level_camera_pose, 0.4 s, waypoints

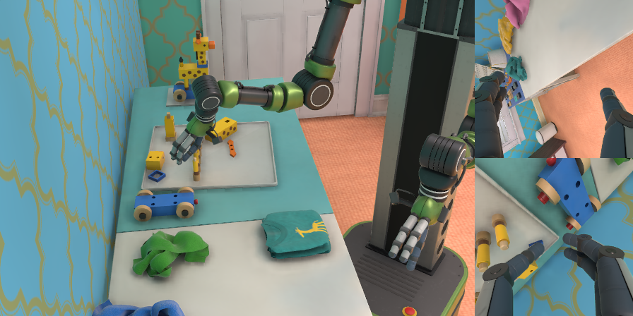R -198 909 1355, -54 82 -19, -43 -46 -77, 26, tips 0 -22 146, 12 21 147, -12 21 147. L 328 851 854, -45 66 -59, 40 75 53, 126, tips 0 75 145, 12 -74 147, -12 -74 147. Base. Camera 1029, -2 56 83, 100 4 0
R451727589446582481457454423026t500500500i500500500m500500500 L582713464455566441540575553126t500500500i500500500m500500500 B500500500

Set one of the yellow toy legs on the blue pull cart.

R453726592464592488487482402026t500501500i500501500
